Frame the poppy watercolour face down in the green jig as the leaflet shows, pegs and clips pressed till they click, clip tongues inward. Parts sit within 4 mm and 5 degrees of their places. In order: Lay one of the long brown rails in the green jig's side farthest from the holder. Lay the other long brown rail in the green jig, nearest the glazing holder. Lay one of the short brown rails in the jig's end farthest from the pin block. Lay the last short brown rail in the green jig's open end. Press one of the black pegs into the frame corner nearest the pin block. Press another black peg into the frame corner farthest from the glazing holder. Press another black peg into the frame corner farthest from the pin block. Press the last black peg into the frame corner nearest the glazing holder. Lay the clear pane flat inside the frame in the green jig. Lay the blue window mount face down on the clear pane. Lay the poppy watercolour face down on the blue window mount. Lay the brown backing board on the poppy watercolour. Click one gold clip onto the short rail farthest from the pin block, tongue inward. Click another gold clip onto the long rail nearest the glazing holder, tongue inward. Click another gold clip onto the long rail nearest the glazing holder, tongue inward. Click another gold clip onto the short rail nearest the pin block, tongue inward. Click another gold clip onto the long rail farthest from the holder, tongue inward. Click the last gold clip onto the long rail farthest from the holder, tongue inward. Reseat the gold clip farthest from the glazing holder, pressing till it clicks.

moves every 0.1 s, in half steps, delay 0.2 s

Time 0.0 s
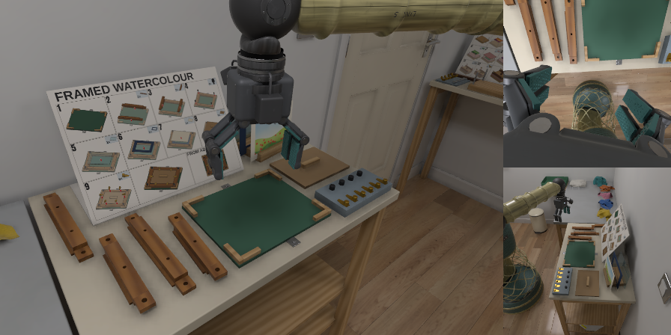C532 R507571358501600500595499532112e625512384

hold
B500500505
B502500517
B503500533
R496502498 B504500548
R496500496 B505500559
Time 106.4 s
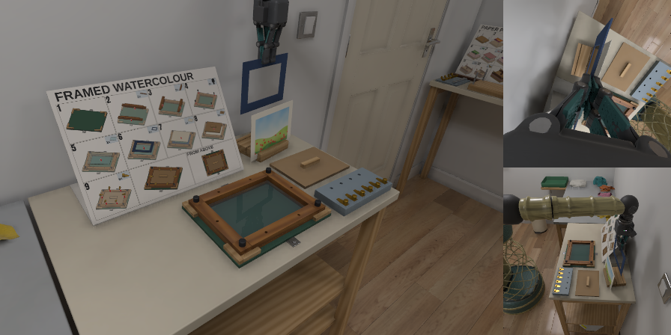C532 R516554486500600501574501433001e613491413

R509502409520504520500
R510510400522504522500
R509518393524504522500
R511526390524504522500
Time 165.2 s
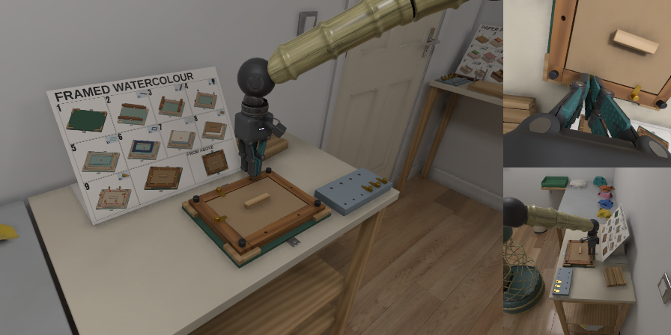C532 R508614431500600500422501437005e611496414

hold
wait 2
R502498500
hold
R500500500
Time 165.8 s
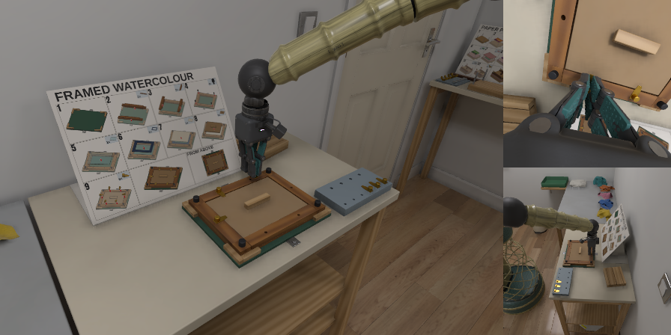C532 R508614431500600501422500437005e611496414

hold
hold
R498498498
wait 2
R500506498498502498500
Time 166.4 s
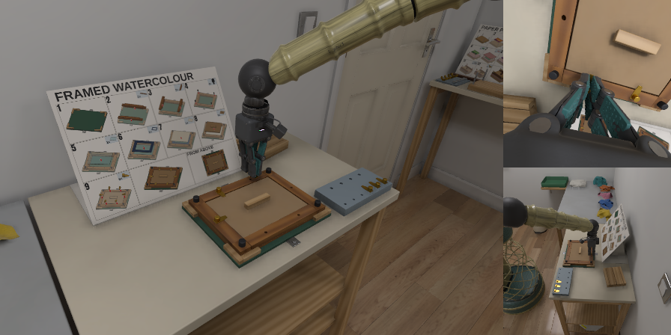C532 R508614431500600501422500437005e611496414

R498514496
R498522496
R500524496
R500526496
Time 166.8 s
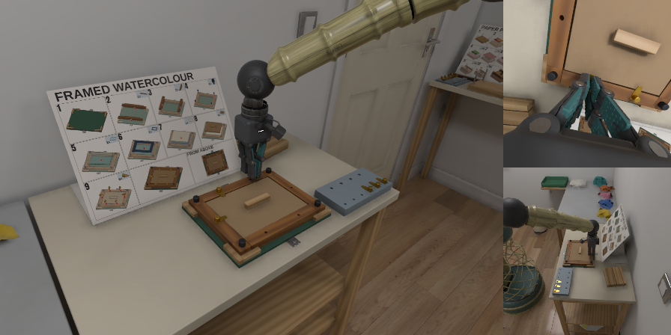C532 R508616430501600500422500438005e610497415

R498524498
R498522498
hold
hold
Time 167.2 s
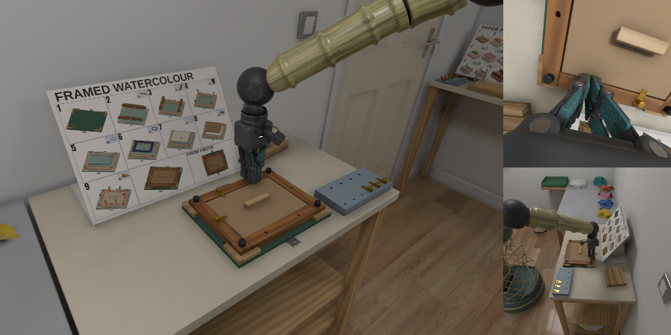C532 R508619430501600500422501438005e609499415

R498510498
R498500498500500500517
R498498498
hold
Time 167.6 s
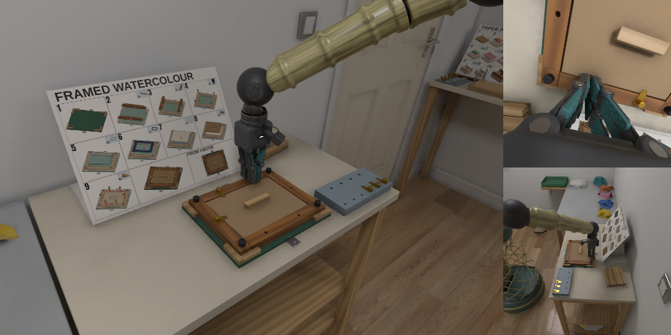C532 R508619430501600500422501438005e609498415

R502498500
R502494500
R500478500
R504462500
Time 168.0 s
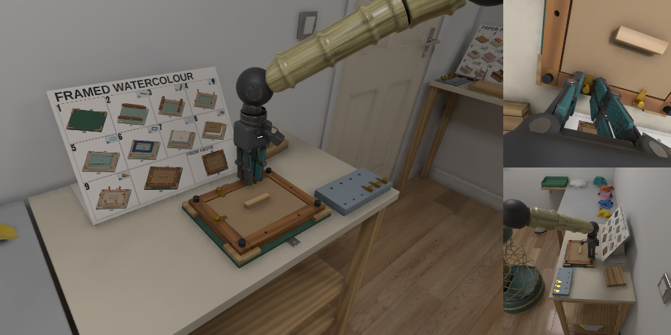C532 R508619430501600500422501438023e610498415

R534458497
R566464493
R588478493
R598492490
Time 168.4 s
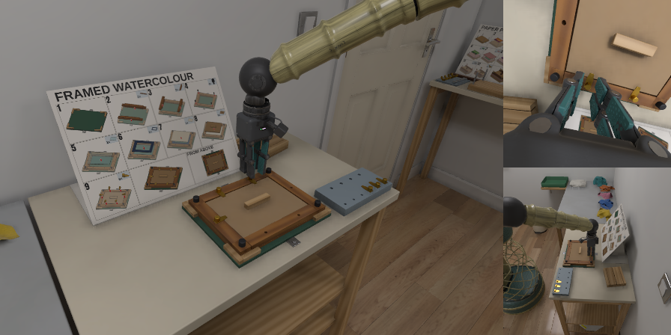C532 R511612430501600500422501438023e614494414

R601500490
R601500490
R603500490
R604498492
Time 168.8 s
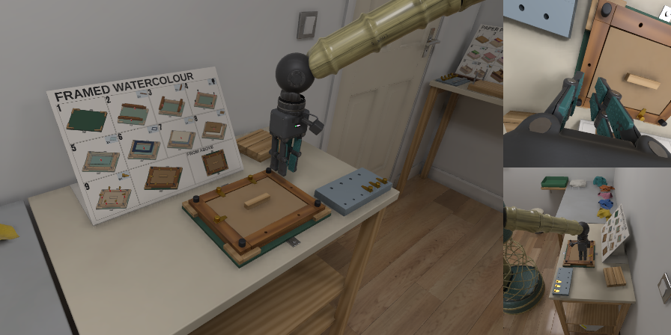C532 R535610428500600500422501438023e639488415

R604498492498502498500
R604500492
R604500492
R600500492
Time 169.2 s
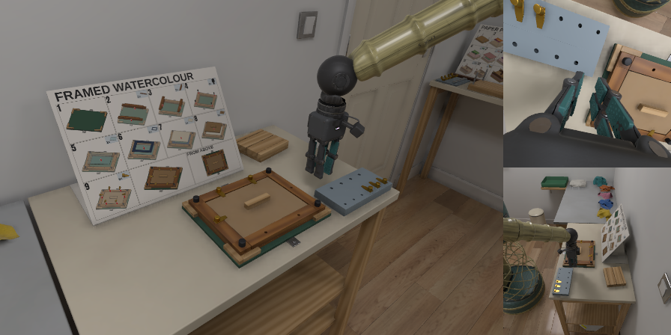C532 R555609427500600500421500438023e656487414

R590500493
R578504492
R564508494
R548512495
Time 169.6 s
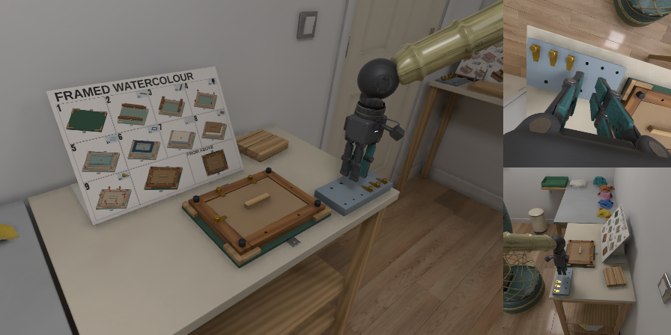C532 R576609426500600500421500439023e678490410

R526516497
R508516499
R500512500
R500508500
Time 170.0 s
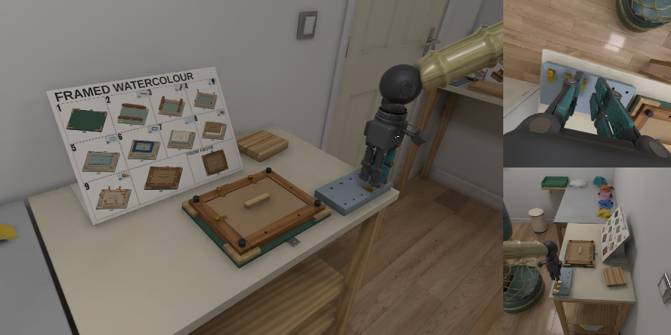C532 R587612425500600499421500439023e689493408

hold
R500502498
R496500498
hold
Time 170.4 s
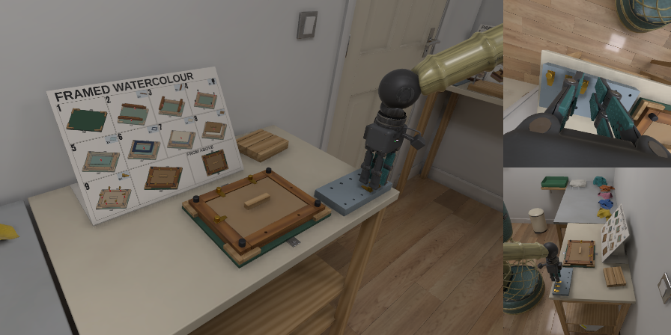C532 R587614425501600499421500439023e688494408

hold
hold
hold
R502512504502500502500
R505524506
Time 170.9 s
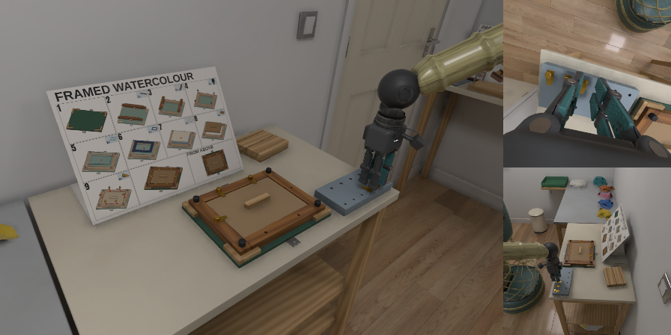C532 R587614425501600499421500439023e688494409

R504524504
R500518502
R500512500
R502508500
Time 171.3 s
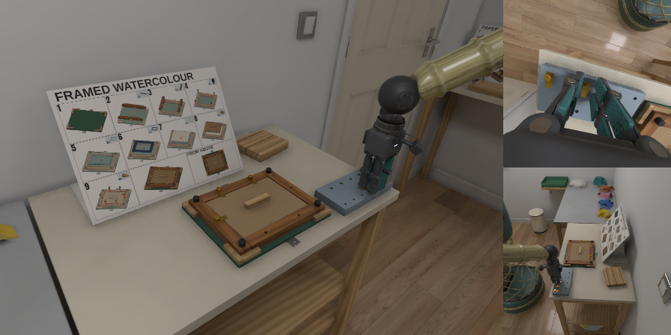C532 R588619426500600500421500439023e687496410

hold
hold
R498498498500500500483
hold
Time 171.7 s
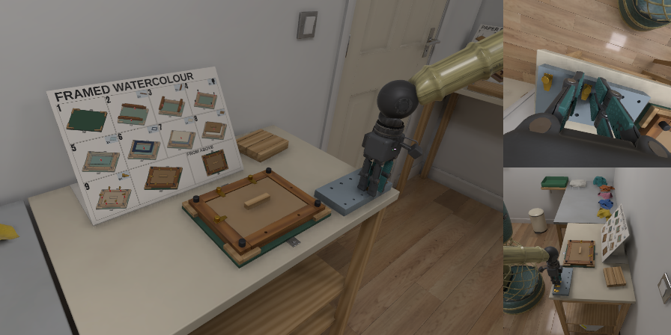C532 R588620426500600500421500439023e687496410

hold
hold
hold
hold
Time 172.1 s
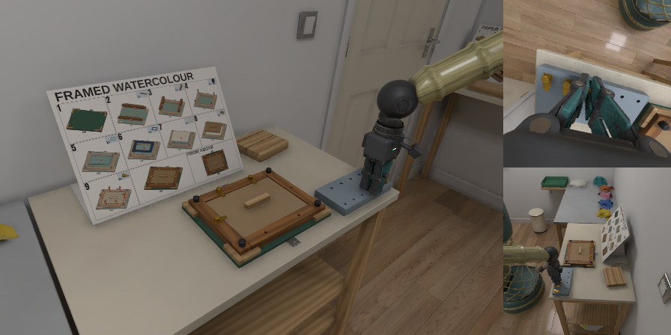C532 R588620426500600500421500439006e687496410

R498470498
R494444499500496500500
R468444497500474500500
R437462496500446500500
